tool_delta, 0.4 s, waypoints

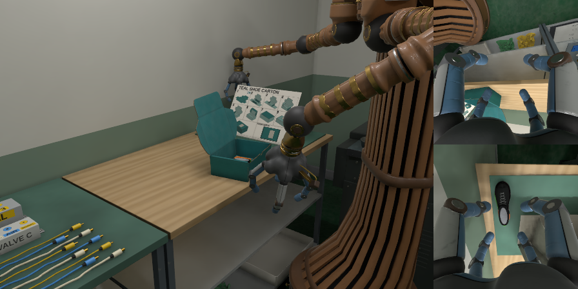R 135 481 2269, 1 100 -1, 10 -1 -99, 93, tips 0 -56 179, 56 0 179, 0 56 179, -56 0 179. L 183 511 1003, -10 92 38, -20 36 -91, 109, tips 0 64 179, 64 0 179, 0 -64 179, -65 0 179. Base. Camera 642, 0 33 94, 100 1 0

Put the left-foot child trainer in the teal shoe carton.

R489498615501500494501t500500500i499500500m500499500r500500500 L500500500500500500501t500500500i500500500m500500500r500500500 B500500500
